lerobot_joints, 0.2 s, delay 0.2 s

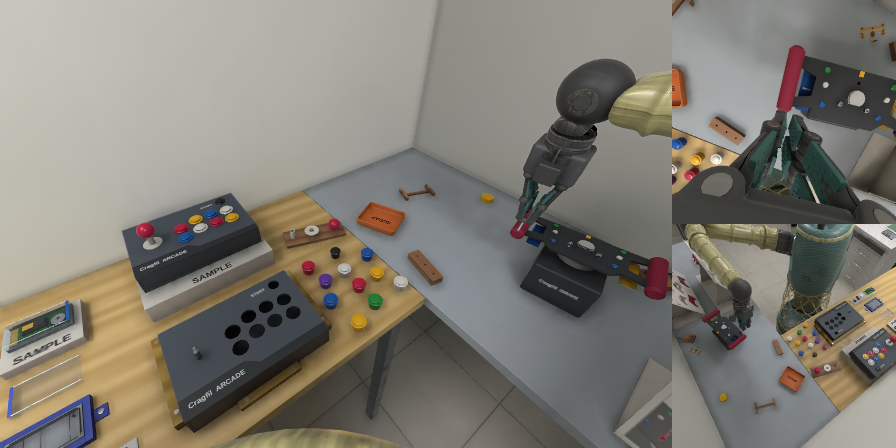R joints 121 45 71 110 104 85 -93, 704 -179 211, 12 -5 -99, -44 -90 -1, 7. Torso joints 517. Base. Camera 130 28 574, 71 26 -65, 34 -94 0
{"j1.pos": 121.4, "j2.pos": 45.3, "j3.pos": 70.5, "j4.pos": 110.0, "j5.pos": 104.4, "j6.pos": 85.4, "j7.pos": -93.4, "grip.pos": 6, "t1.pos": 516.9, "forward.pos": 0.0, "left.pos": 0.0, "turn_left.pos": 0.0}

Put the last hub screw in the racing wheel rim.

{"j1.pos": 119.8, "j2.pos": 51.4, "j3.pos": 72.0, "j4.pos": 105.0, "j5.pos": 103.7, "j6.pos": 86.1, "j7.pos": -131.9, "grip.pos": 0, "t1.pos": 516.9, "forward.pos": 0.0, "left.pos": 0.0, "turn_left.pos": 0.0}
